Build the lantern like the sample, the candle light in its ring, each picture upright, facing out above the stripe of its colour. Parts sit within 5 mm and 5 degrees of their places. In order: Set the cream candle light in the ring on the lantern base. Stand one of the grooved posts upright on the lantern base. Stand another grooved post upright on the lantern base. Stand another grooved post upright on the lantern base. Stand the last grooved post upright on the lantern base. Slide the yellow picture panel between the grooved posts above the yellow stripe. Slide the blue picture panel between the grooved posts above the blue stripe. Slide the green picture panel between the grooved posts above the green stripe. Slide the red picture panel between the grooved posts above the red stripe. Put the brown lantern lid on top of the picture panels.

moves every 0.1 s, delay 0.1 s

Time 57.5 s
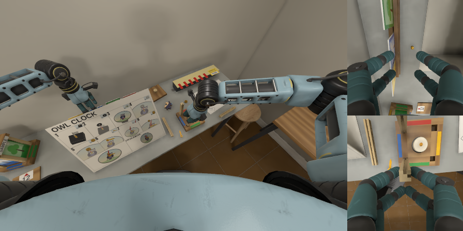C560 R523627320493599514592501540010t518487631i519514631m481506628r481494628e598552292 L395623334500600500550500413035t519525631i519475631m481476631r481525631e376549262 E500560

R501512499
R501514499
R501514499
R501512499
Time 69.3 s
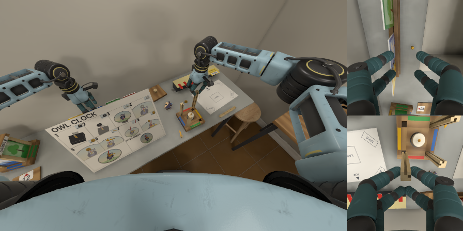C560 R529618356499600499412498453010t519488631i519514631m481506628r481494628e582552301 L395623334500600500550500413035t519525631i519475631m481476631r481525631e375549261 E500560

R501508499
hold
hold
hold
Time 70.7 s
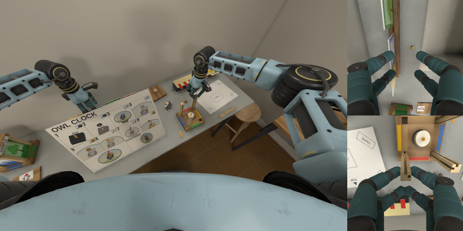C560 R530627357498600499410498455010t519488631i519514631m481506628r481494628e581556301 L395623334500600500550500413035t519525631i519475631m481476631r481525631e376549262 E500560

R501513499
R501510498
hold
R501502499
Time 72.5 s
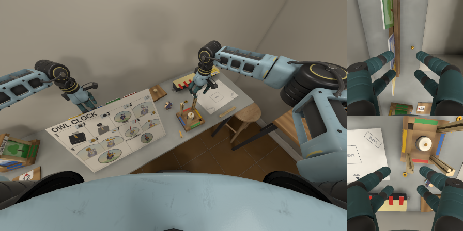C560 R534620355498600500417499444045t519469631i519531631m481529631r481471631e585553300 L395623334500600500550500413035t519525631i519475631m481476631r481525631e376549262 E500560

R539507485500464500500r500499500
R538517485500462500500
R536525486500461499500
R534530486500461499500
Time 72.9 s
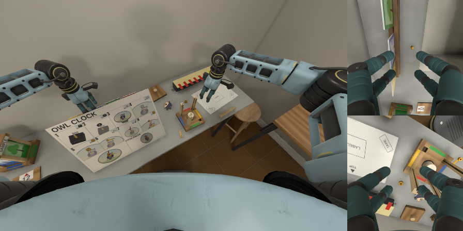C560 R547622351498600500448499415046t519469631i519531631m481531631r481469631e596553294 L395623334500600500550500413035t519525631i519475631m481476631r481525631e375549262 E500560

R534532487500461499500
R533533487501461500500
R533533487501461500500
R533534486501461500500
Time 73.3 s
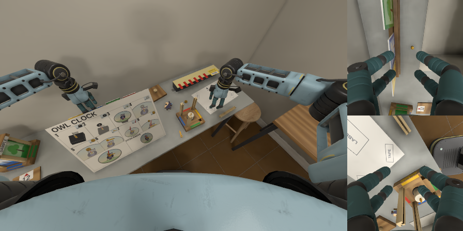C560 R558634346499600500493499400046t519469631i519531631m481531631r481469631e603556288 L395623334500600500550500413035t519525631i519475631m481476631r481525631e375549262 E500560

R533533487500462500500
R530529488501465500500
R526525490501470499500
R518518492501478499500
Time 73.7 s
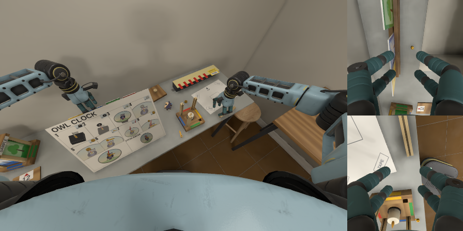C560 R569645342499600500537500407046t519469631i519531631m481531631r481469631e607560283 L395623334500600500550500413035t519525631i519475631m481476631r481525631e375549262 E500560

R512511495500486500500
R506506497500493500500
R503502498
hold
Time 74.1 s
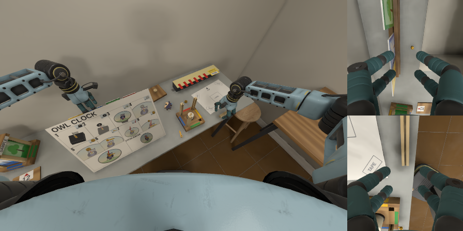C560 R573649341500600500552500415046t519469631i519531631m481531631r481469631e609561281 L395623334500600500550500413035t519525631i519475631m481476631r481525631e375549262 E500560

hold
hold
R500504499t500511500i500489500m500489500r500511500
R500510499t500504499i500494499m500495499r500506499
R501519499t500504500i500496500m500497500r500503500
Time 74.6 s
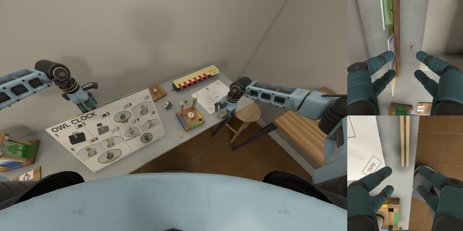C560 R573650341500600500552500415036t519474631i519526631m481526631r481474631e609561281 L395623334500600500550500413035t519525631i519475631m481476631r481525631e375549262 E500560

R501524499t500505500i500495500m500496500r500505500
R501527499t500504500r500504500
R500525499t500504500r500504500
R500519499501501500500t500503499i500495498m500496499r500504499
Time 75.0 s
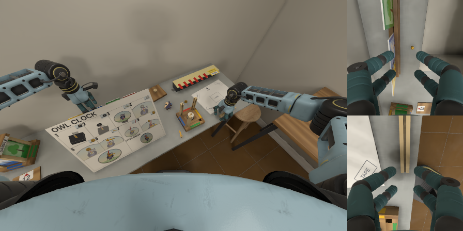C560 R574658341500600500552500415026t519479631i519521631m481522631r481479631e607565282 L395623334500600500550500413035t519525631i519475631m481476631r481525631e375549262 E500560

R500512499t500508498i500488496m500489497r500512497
Rt500501500i500497500m500498500r500502500
Rt500498501i500503501m500502501r500497501
R500500499t500496501i500507502
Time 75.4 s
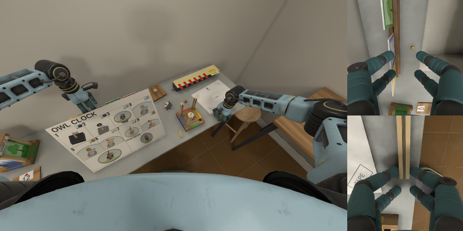C560 R574663341500600500551500414016t519483630i519515630m481516630r481485630e605567283 L395623334500600500550500413035t519525631i519475631m481476631r481525631e375549262 E500560

Ri500504501
hold
Rt500504500i500496500m500496500r500504500
Rm500495500
Rt500504500i500495500r500504500
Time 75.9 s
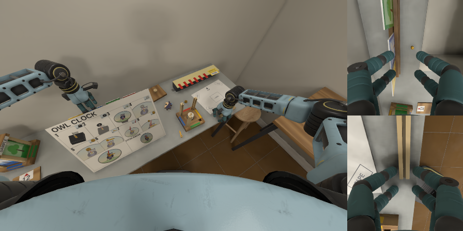C560 R573663341500600500551500414022t519481631i519519631m481519631r481481631e605567283 L395623334500600500550500413035t519525631i519475631m481476631r481525631e375549262 E500560

Rt500504500i500496500m500496500r500504500
Rt500504500i500496500m500496500r500504500
Rt500500501i500500501r500504500
Rt500504498i500492497m500494498r500506498
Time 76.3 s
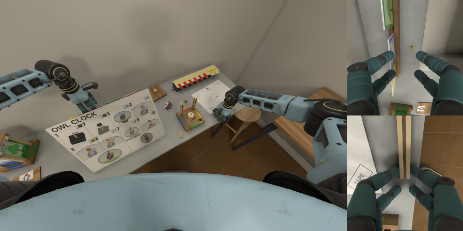C560 R573663341500600500551500414013t519485631i519515631m481514631r481486631e605567283 L395623334500600500550500413035t519525631i519475631m481476631r481525631e375549262 E500560

Rt500510495i500483493m500487494r500513494
Rt500514493i500478489m500482491r500518490
Rr500514492
Rt500513494i500477488m500487493r500513493
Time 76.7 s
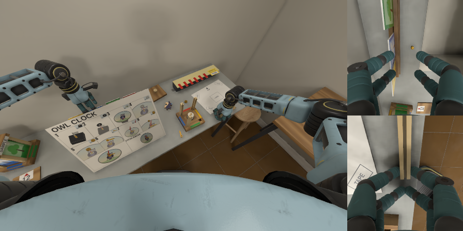C560 R573663341500600500551500414010t519487630i519513631m481506628r481494628e605567283 L395623334500600500550500413035t519525631i519475631m481476631r481525631e375549262 E500560

Rt500513495i500477489
hold
hold
R501494499501500499500t500510497i500483493m500493497r500508497
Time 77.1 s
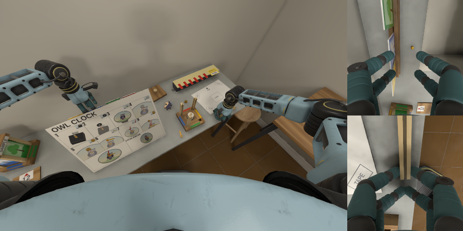C560 R573663341500600500551500414010t519487630i519513631m481505628r481494627e605567283 L395623334500600500550500413035t519525631i519475631m481476631r481525631e375549262 E500560

R502487500501500498500t500507498i500487495m500496499r500504499e503491500
R505476502503500495500t500505499i500490496m500499500r500501500e506485499
R507468503504500493500t500504499i500492497m500501500r500499500
R511463505506500490500t500503499i500494498m500502501r500498501
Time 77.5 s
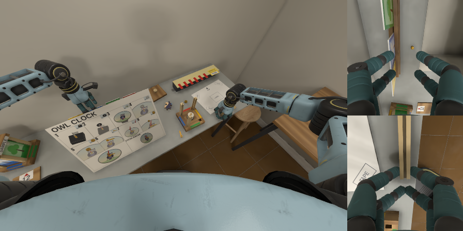C560 R574658341504600503551500414011t519486631i519513631m481507628r481493628e606565283 L395623334500600500550500413035t519525631i519475631m481476631r481525631e375549262 E500560

R514462507507500488500t500503499i500495498m500503501r500497501
R518465510508500486500t500502499i500496498m500503501r500497501
R521469512509500485500i500496499m500503501r500497501
R523474513509500485500i500497499m500503501
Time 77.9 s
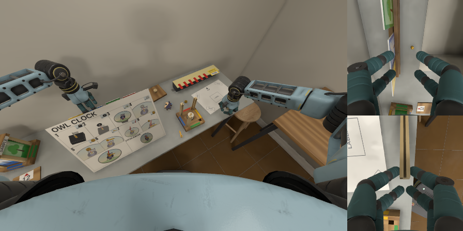C560 R580645344518598511552501414012t519485631i519514631m481509629r481490629e609559281 L395623334500600500550500413035t519525631i519475631m481476631r481525631e375549262 E500560

R524479513509500485500t500502500r500498501
R521485511507500488500
R515490508505500491500i500497499
R509495504r500499500
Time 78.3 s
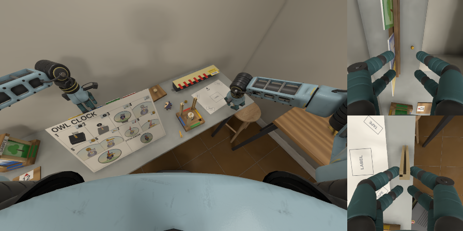C560 R588638349533592521552500414013t519485631i519514631m481512630r481489630e610556281 L395623334500600500550500413035t519525631i519475631m481476631r481525631e375549262 E500560

hold
Rm500501500
hold
Ri500498499
R500499499t500503499i500496499m500499500r500501500
R500497499t500508497i500489496m500492497r500508497
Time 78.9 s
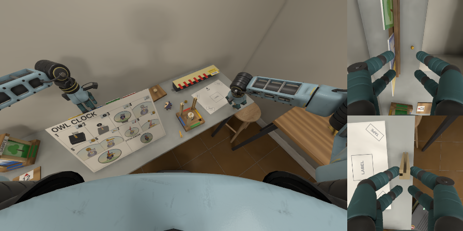C560 R589637350536591522552500414013t519485632i519514631m481512630r481488630e610556281 L395623334500600500550500413035t519525631i519475631m481476631r481525631e375549262 E500560

R500493499t500512495i500481492m500484493r500516493
R500484499500499500500t500515493i500477489m500482491r500518491
R498475498500497500500t500514494i500478489m500487493r500513493
R492468495499492501500i500478490m500488494
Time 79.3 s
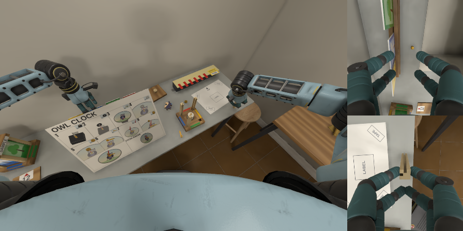C560 R589634350536591522552500415010t519487631i519513631m481506628r481495628e611555280 L395623334500600500550500413035t519525631i519475631m481476631r481525631e375549262 E500560

R486465492497485503500i500479490r500512494
R478466488494476504500t500513495
R471469485492469505500e509485490
R466471483491464506500m500489495r500511495
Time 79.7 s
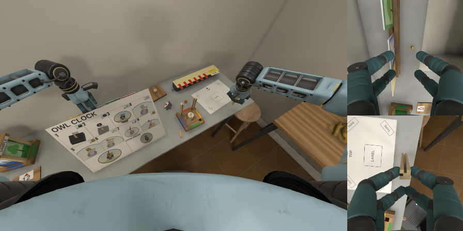C560 R583622347528593525568499427010t519487631i519513631m481506628r481495628e614551277 L395623334500600500550500413035t519525631i519475631m481476631r481525631e375549262 E500560

R464473483491462507500
R463476483491461506500t500512495i500480491
R462481482491461505500
R461488482490461504500
